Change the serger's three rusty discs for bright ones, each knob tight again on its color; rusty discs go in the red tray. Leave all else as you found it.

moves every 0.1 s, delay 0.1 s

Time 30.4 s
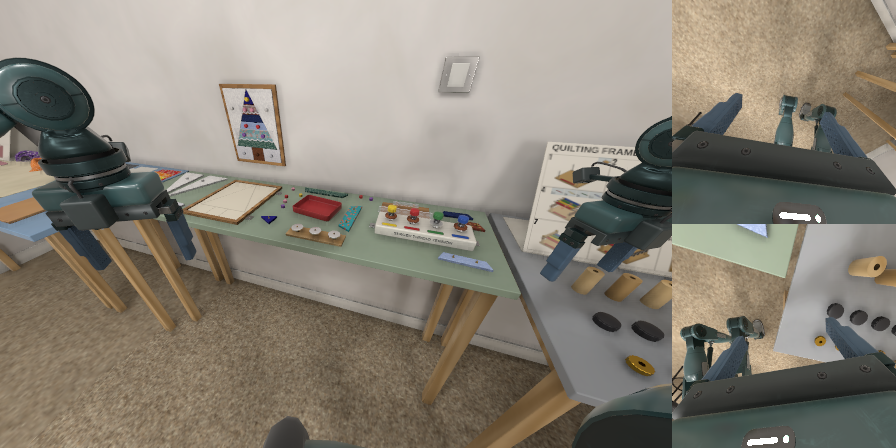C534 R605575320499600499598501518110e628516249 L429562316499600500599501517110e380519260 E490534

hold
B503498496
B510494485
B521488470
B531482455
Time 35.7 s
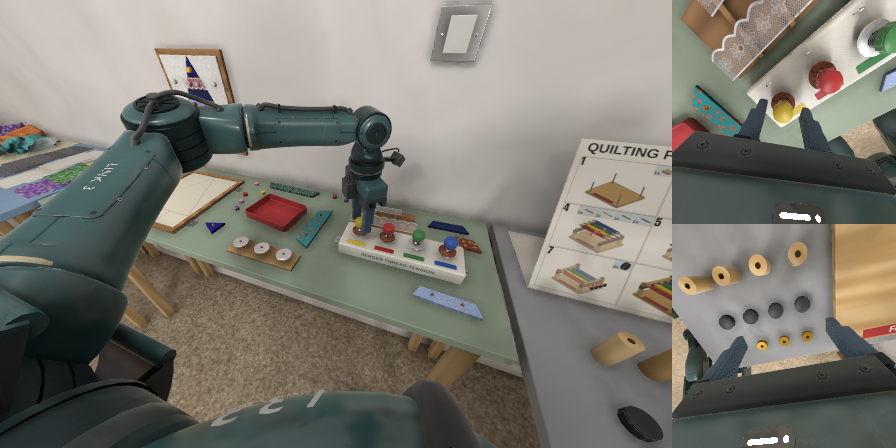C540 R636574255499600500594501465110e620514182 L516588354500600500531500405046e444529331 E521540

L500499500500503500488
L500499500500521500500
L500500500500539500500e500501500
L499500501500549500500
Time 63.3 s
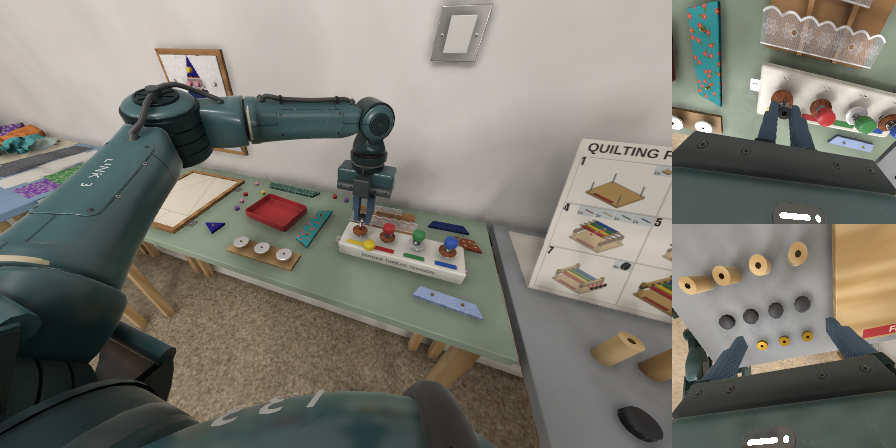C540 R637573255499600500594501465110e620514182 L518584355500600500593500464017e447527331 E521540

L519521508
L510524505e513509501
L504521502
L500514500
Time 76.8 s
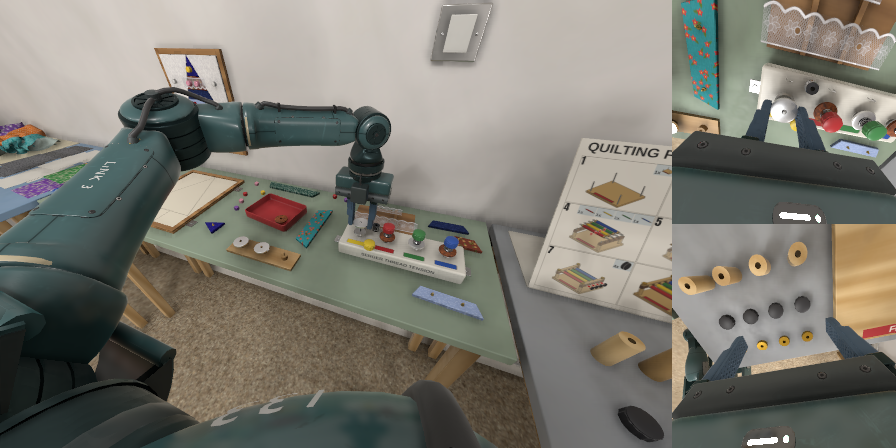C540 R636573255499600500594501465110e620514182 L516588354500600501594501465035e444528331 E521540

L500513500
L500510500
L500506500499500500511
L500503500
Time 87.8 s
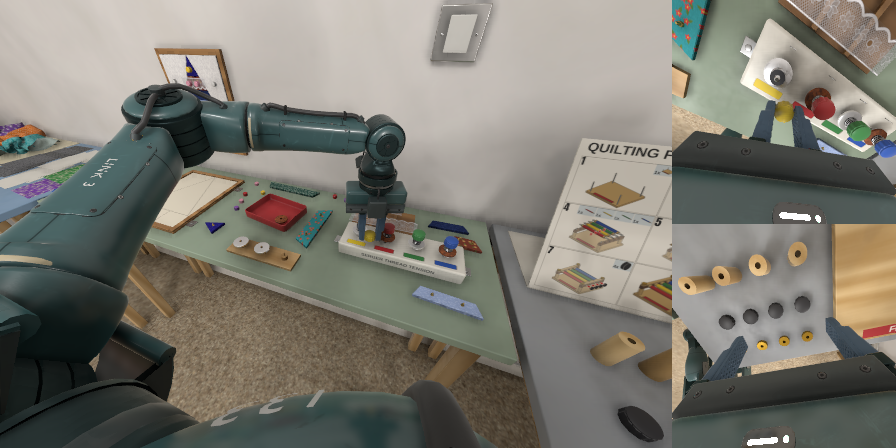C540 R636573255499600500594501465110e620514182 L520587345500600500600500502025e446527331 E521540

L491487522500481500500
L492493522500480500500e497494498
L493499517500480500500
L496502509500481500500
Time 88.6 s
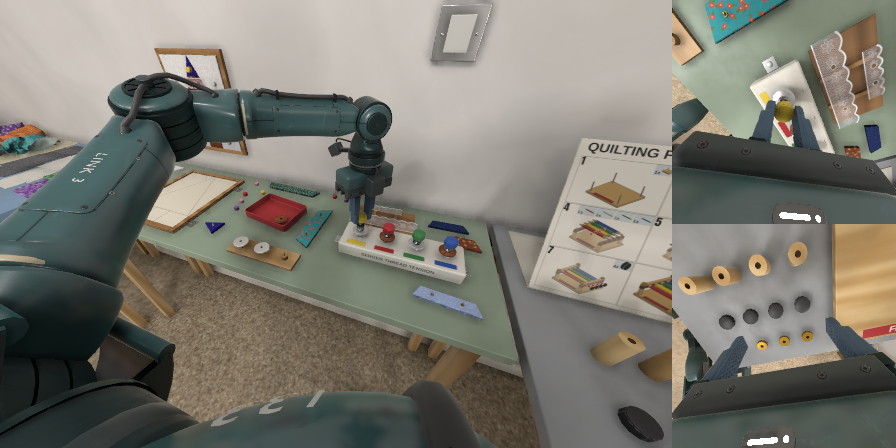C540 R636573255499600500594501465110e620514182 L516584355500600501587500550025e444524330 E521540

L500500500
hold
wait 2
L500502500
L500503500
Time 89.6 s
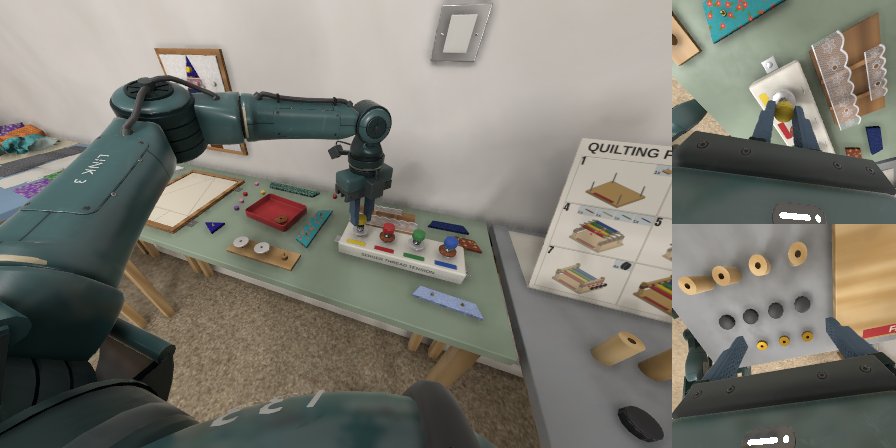C540 R636573255499600500594501465110e620514182 L516585355500600501587500550025e444525330 E521540

hold
L500501500
hold
hold
L500501500500521500500
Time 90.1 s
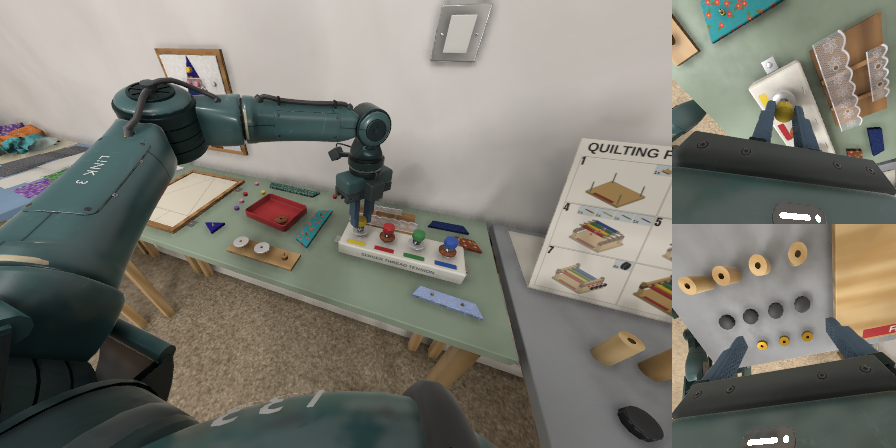C540 R636573255499600500594501465110e620514182 L516586355500600501587500549025e444525330 E521540

L500501500500543500500e500504501
L500501500500553500500
L500501500500554500500
L500501500500553500500e500504501
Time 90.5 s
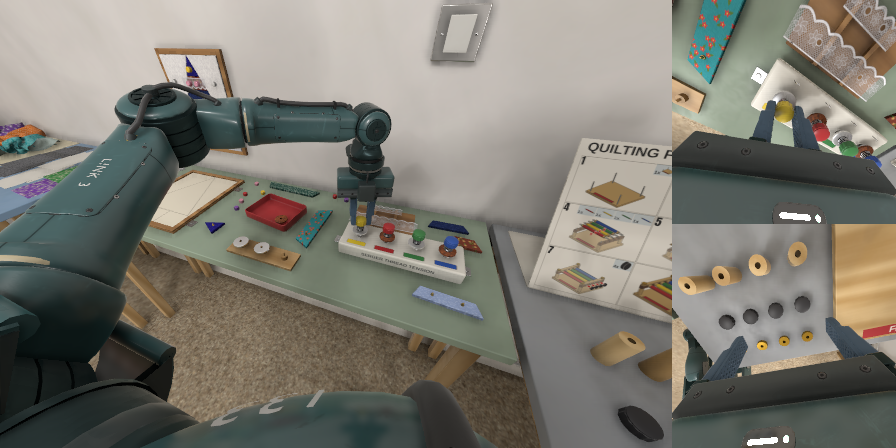C540 R636573255499600500594501465110e620514182 L516586355500600500600500491025e444527331 E521540

L500501500500551500500
L500501500500539500500
L500501500500525500500
L500501500500519500500
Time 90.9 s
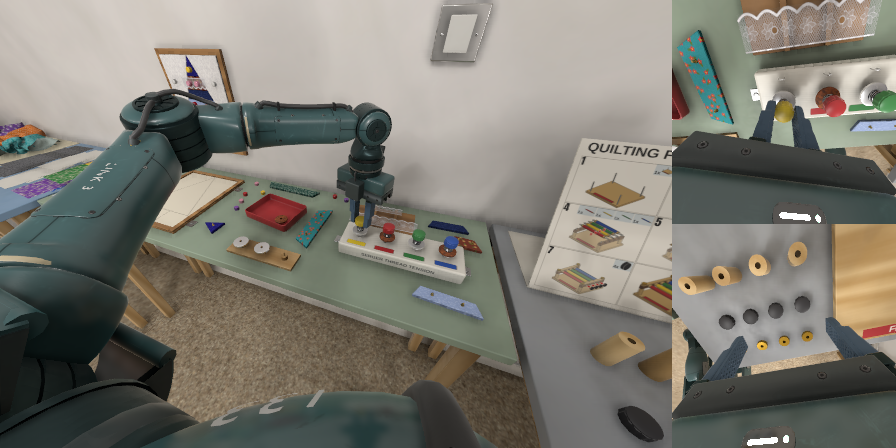C540 R636573255499600500594501465110e620514182 L516586354500600500574501433025e444529331 E521540

L500501500500518500500
L500501500500517500500e501499500
L500501500500520500500
L500501500500532500500
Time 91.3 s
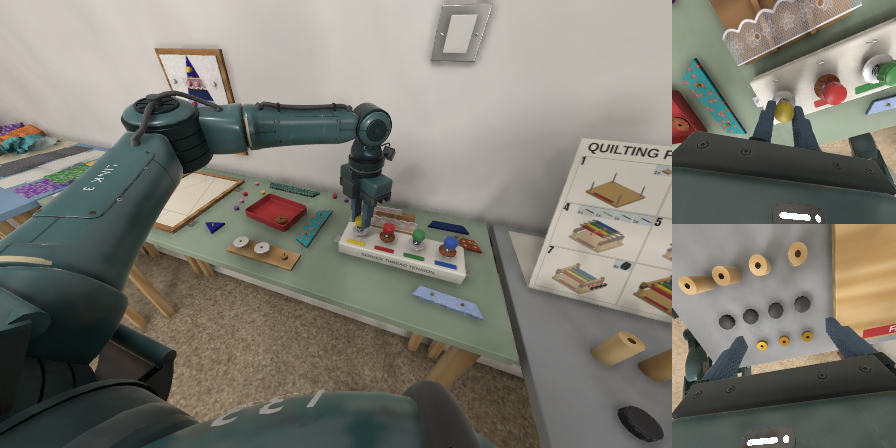C540 R636573255499600500594501465110e620514182 L516586355499600500554501416025e444529331 E521540

L500501500500543500500
L500501500500538500500e499502500
L500501500500525500500
L500501500500519500500
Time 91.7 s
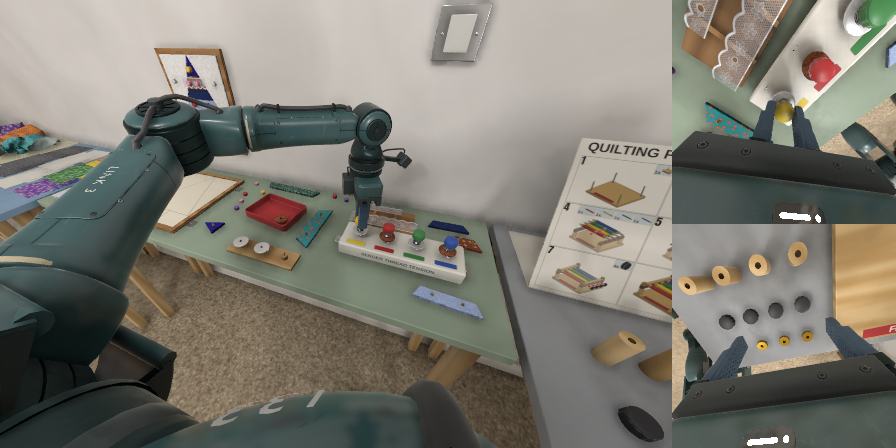C540 R636573255499600500594501465110e620514182 L516586354499600501504501400025e444530332 E521540

L500501500500517500500
L500501500500518500500
L500501500500520500500
L500501500500532500500e499501500
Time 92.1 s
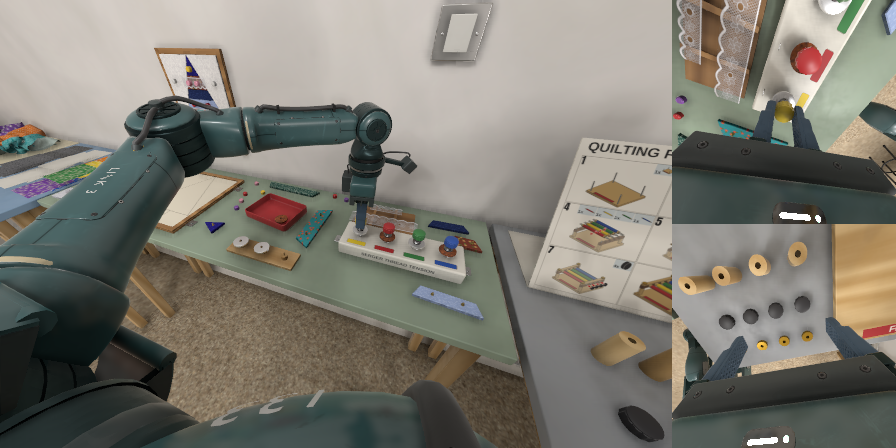C540 R636573255499600500594501465110e620514182 L516586354499600501477500403024e444531332 E521540

L500501500500545500500
L500501500500552500500
L500500500500553500500e499502500
L500500500500554500500
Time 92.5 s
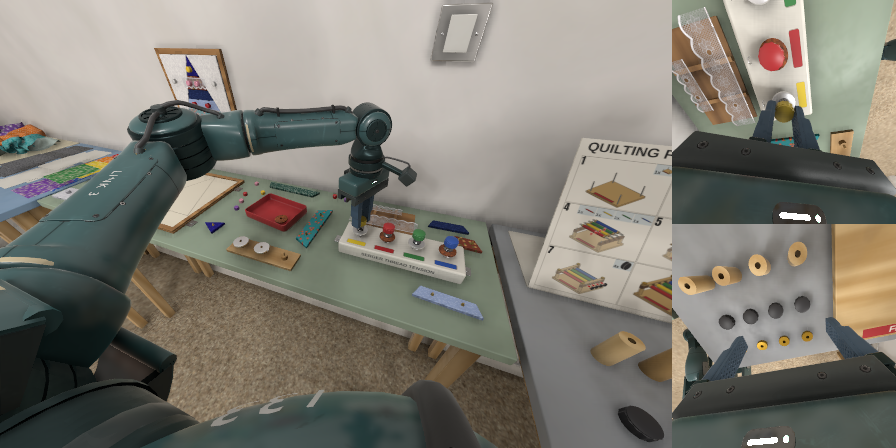C540 R636573255499600500594501465110e620514182 L516586354499600500422500437024e444532332 E521540

L500500500500553500500
L500500500500553500500e498502500
L500500501500553500500
L500500501500554500500
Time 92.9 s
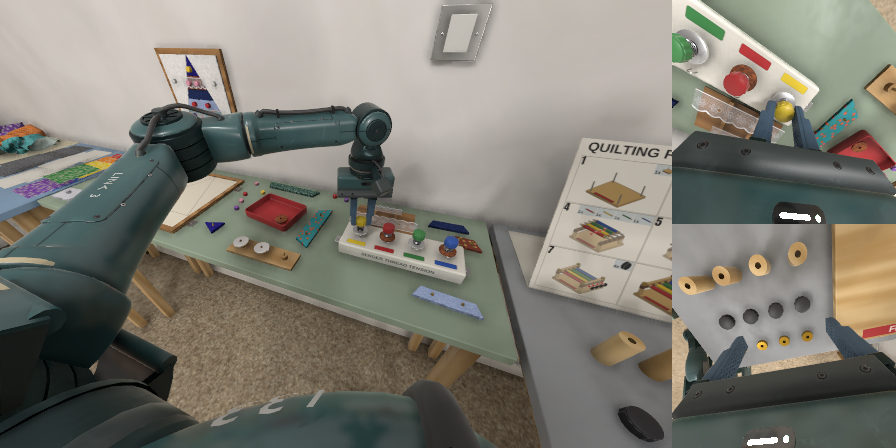C540 R637573255499600500594501465110e620514182 L516586354499600501401499511024e444534332 E521540

L500500501500551500500e499502500
L500500500500539500500
L500500500500526500500
L500500500500519500500
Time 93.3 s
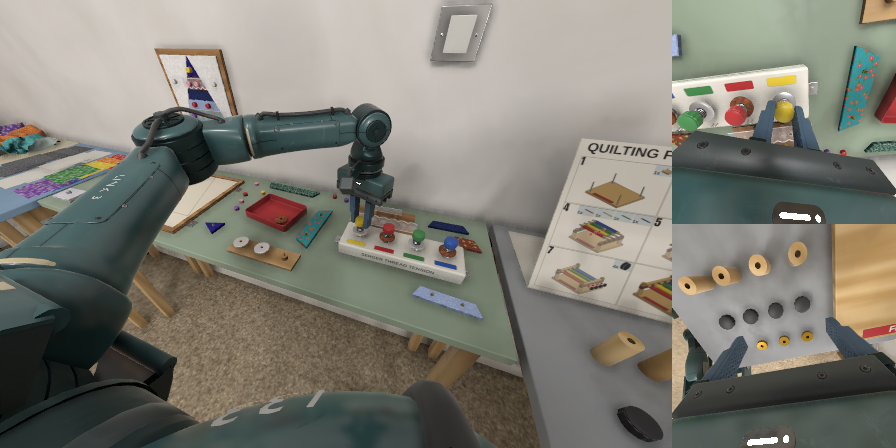C540 R636573255499600500594501465110e620514182 L516587354499600500427499569024e444535332 E521540

L500500500500518500500
L500500500500518500500
L500500500500516500500
L500500500500510500500
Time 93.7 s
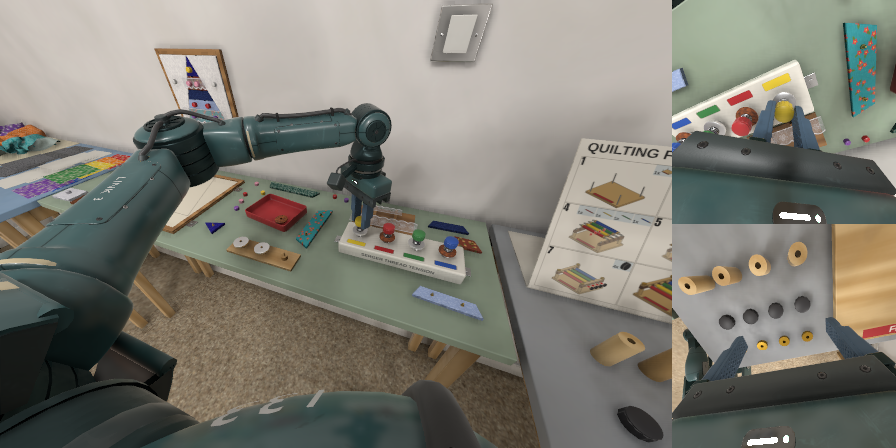C540 R636573255499600500594501465110e620514182 L516587354499600500448499586024e444536332 E521540

hold
hold
L500500501500477500510e499495499
L500500501500454500500
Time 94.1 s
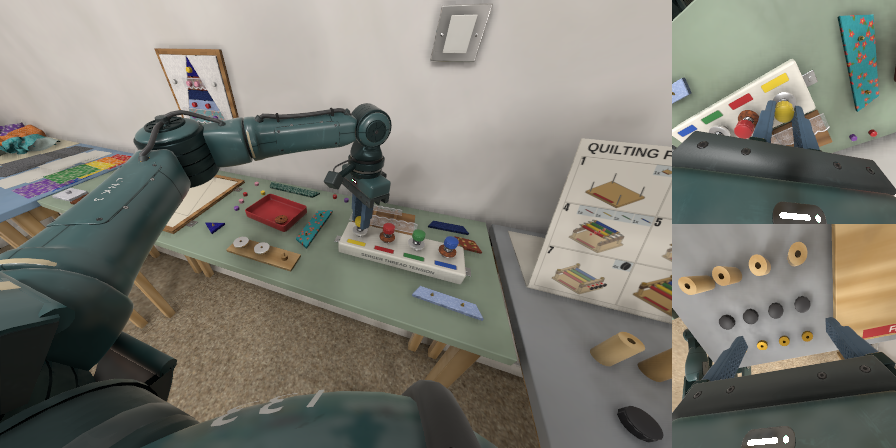C540 R636573255499600500594501465110e620514182 L516587354499600500450499587026e444536332 E521540

L500500500500444500500
L500500499500444500500e501497500
L500500500500444500500
L500500500500444500500
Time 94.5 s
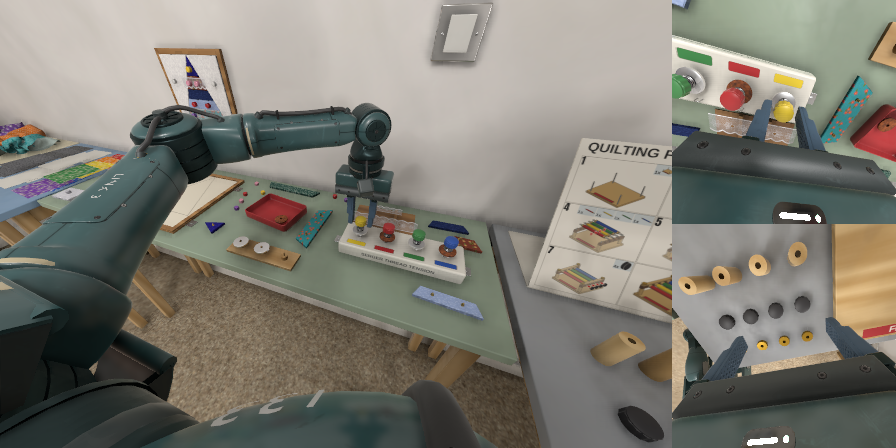C540 R636573255499600500594501465110e620514182 L516586354500600501403499524034e444534332 E521540

L500500500500444500500e499496499
L500500500500444500500
L501499500500444500500
L500500500499444500500e499495499
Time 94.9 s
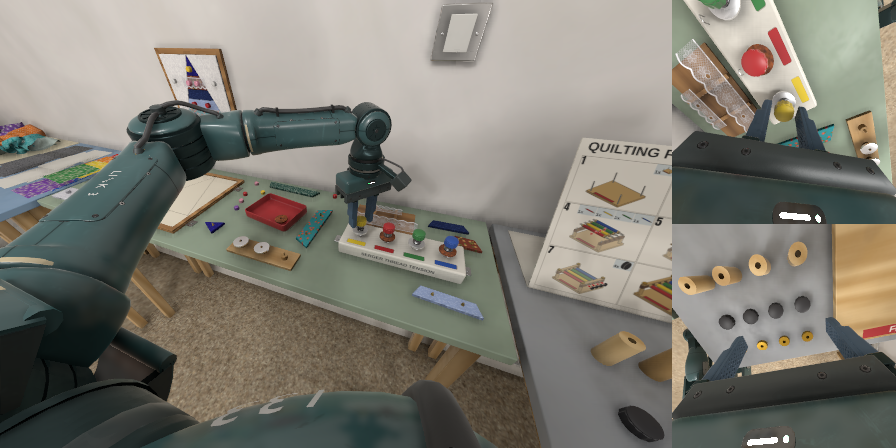C540 R636573255499600500594501465110e620514182 L516586355500600501417500444034e444533332 E521540

L500500500500444500500
L500500500500444500500
L500501500500443500500e500496499
L500500500500444500500
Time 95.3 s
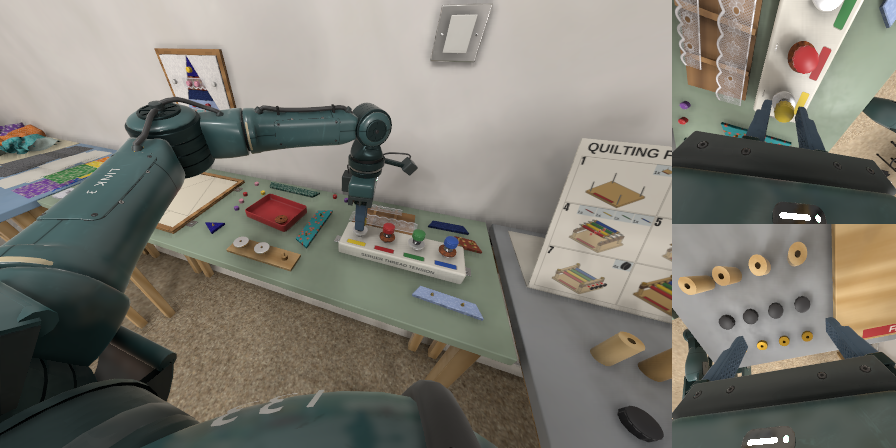C540 R636573255499600500594501465110e620514182 L516586354500600501485501401034e444531332 E521540

L500499500500444500500
L500500500499444500500e500495499
L500500500499444500500
L500500500500444500500
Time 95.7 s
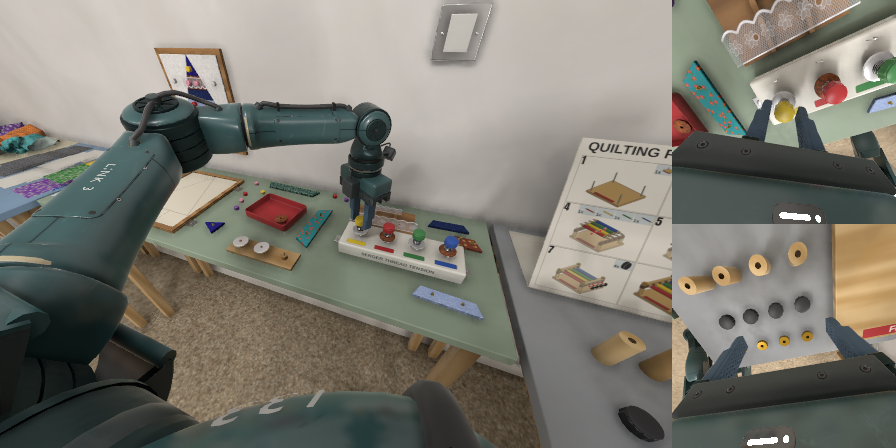C540 R636573255499600500594501465110e620514182 L516586355500600500563500423034e444529331 E521540

L500500500500444500500e500494499
L500500500500444500500
L500500500500444500500
L500501500500444500500e501493498
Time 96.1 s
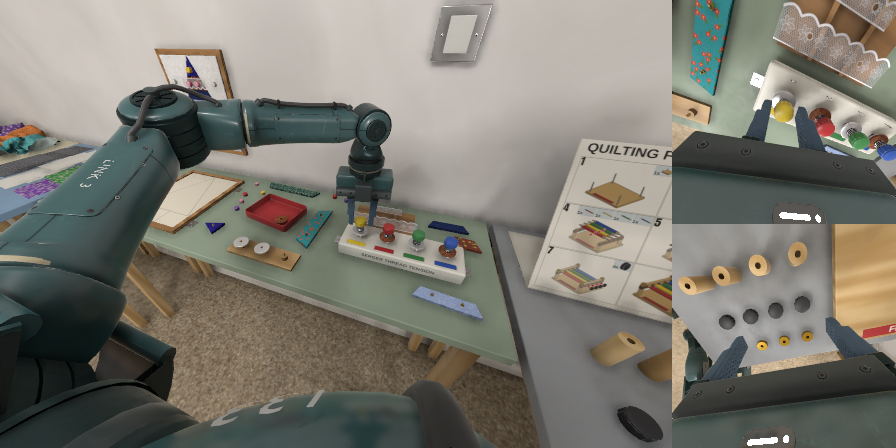C540 R636574255499600500594501465110e620514182 L516587355500600501600500495034e444527331 E521540

L500500500500444500500
L500499499500452500481
L500500500500491500500
L500500500500531500500
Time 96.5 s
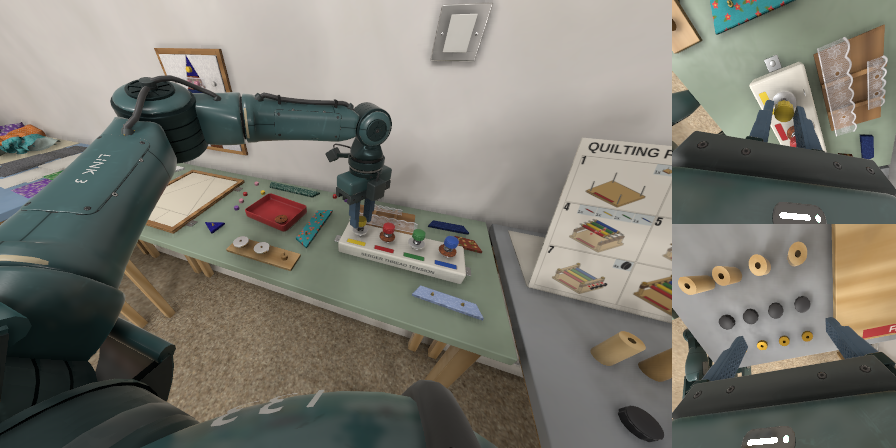C540 R636573255499600500594501465110e620514182 L516586354500600501580500560026e445525330 E521540

L500500500500552500500e499504501
L500500500500556500500
L500500500500556500500
L500500500500557500500e499505501
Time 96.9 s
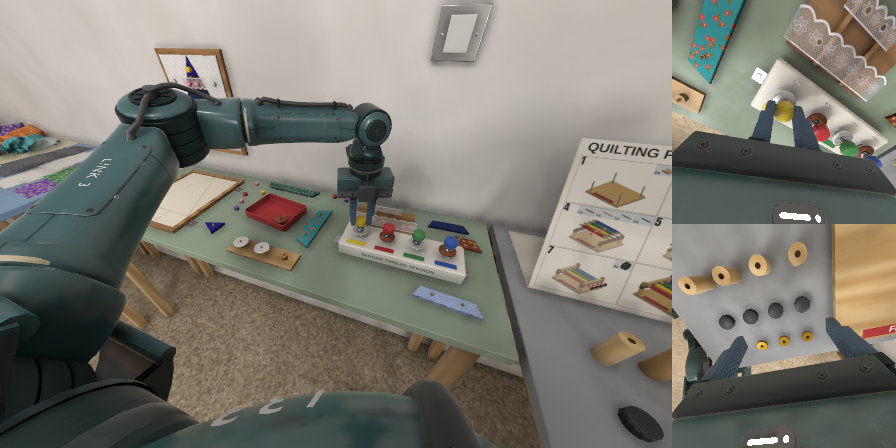C540 R636573255499600500594501465110e620514182 L516586354500600501600500491025e444527331 E521540

L500500500500557500500
L500500500500556500500
L500500500500556500500e501504501
L500500500500557500500
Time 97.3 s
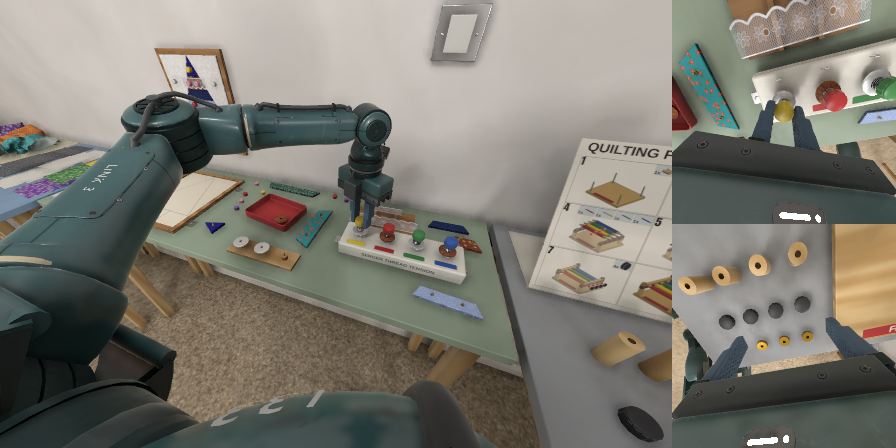C540 R636573255499600500594501465110e620514182 L516586354500600500560501420025e444530331 E521540

L500500500500556500500e499502500
L500500500500556500500
L500500500500556500500
L500500500500556500500e498503500
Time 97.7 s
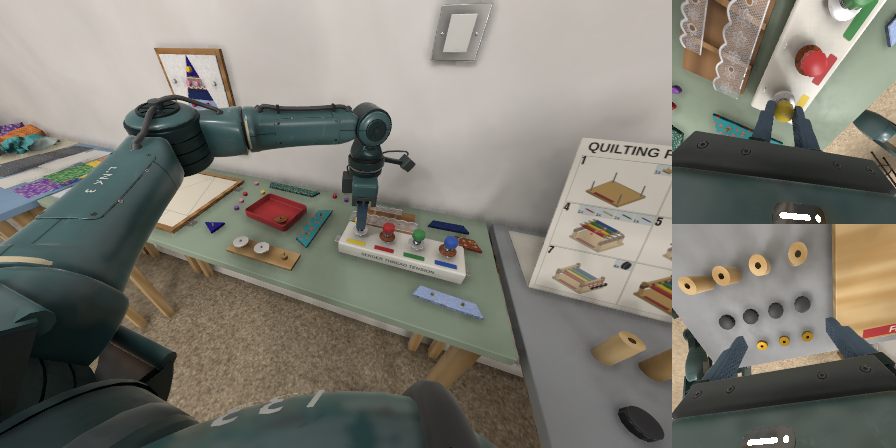C540 R636573255499600500594501465110e620514182 L516586354499600500481500402025e444531332 E521540

L500500500500556500500
L500500500500558500500
L500500500500557500500e498503500
L500500500500557500500
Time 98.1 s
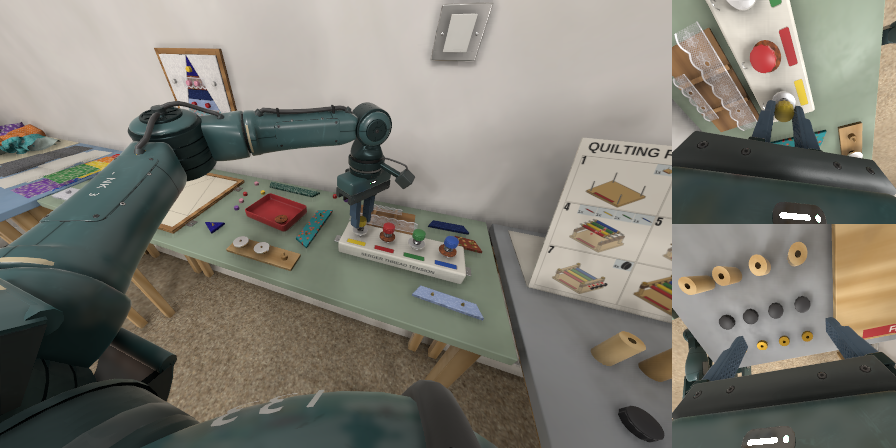C540 R636573255499600500594501465110e620514182 L516586354499600500414500449025e444533332 E521540

L500500500500557500500
L500500500500557500500e499502500
L500500500500556500500
L500500500500556500500
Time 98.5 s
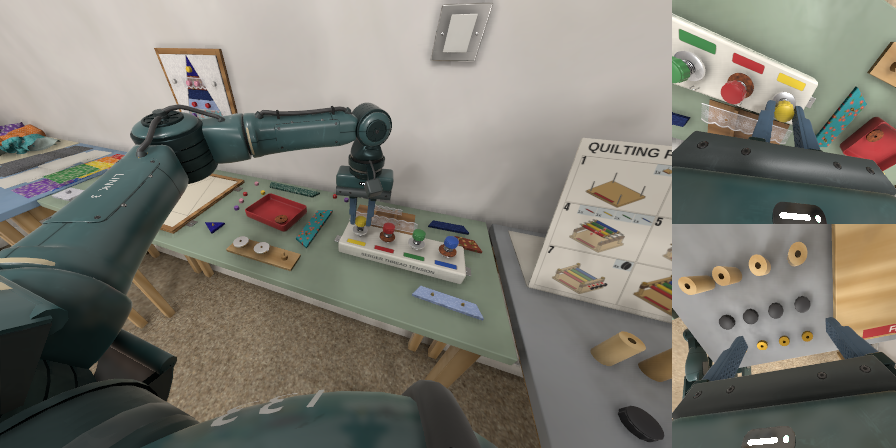C540 R636573255499600500594501465110e620514182 L516586354499600501404499529025e444534332 E521540

L500500500500557500500e499502500
L500500500500553500500
L500500500500533500500
hold
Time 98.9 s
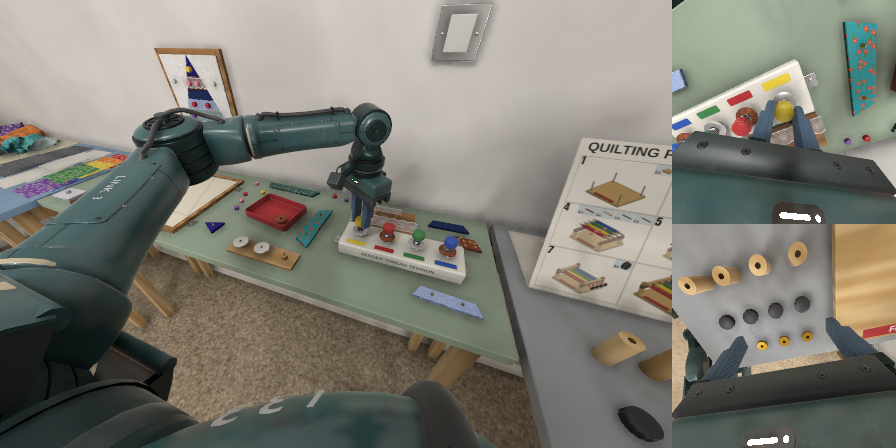C540 R636573255499600500594501465110e620514182 L516586354499600501452499588025e444535332 E521540

L500500500500502500500
hold
hold
L500500501500477500510
L500500501500454500509e498496499
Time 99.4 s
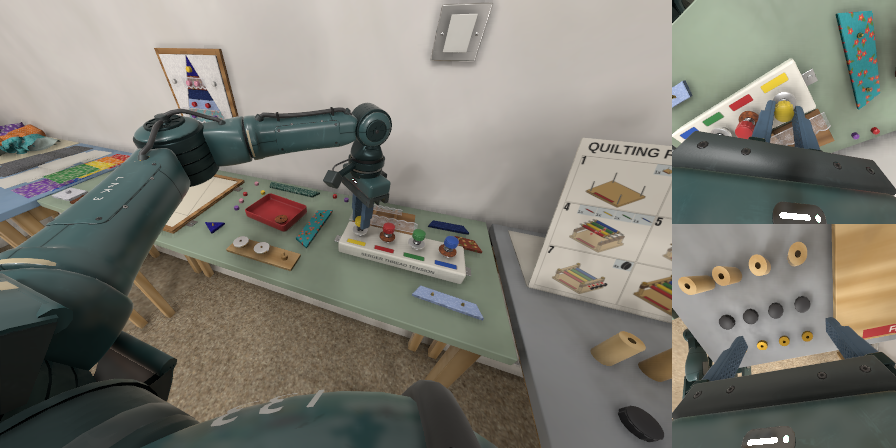C540 R636573255499600500594501465110e620514182 L516586354499600501456499590025e444535332 E521540

L500500500500445500500
L500500500500444500500
L500500500500443500500e498497499
L500500500500443500500
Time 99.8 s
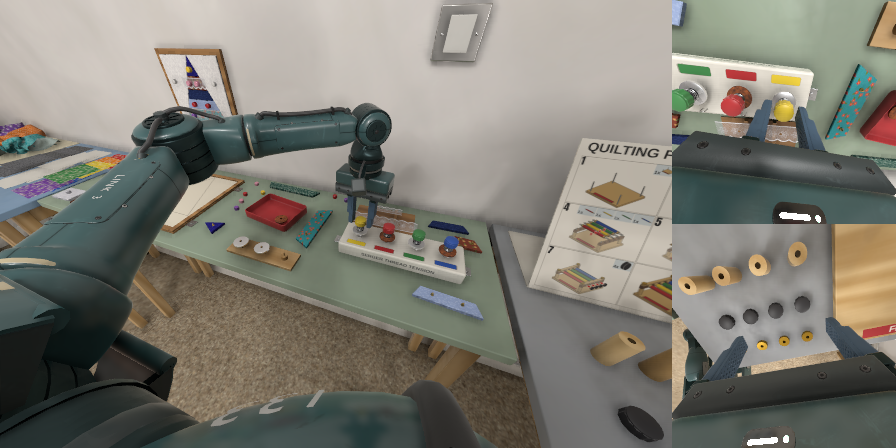C540 R636573255499600500594501465110e620514182 L516587355499600501407499537034e444535332 E521540

L500500499500444500500e499495499
L500500500500443500500
L500499500500444500500
L500500500499444500500e499496499
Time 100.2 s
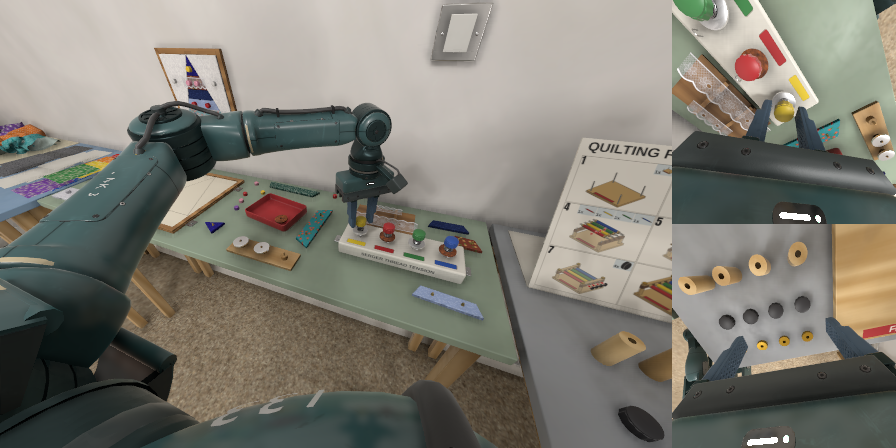C540 R636573255499600500594501465110e620514182 L516586355500600501411500455034e444533332 E521540

L500501500500444500500
L500500500500444500500
L500500500500443500500e500494499
L500500500500443500500
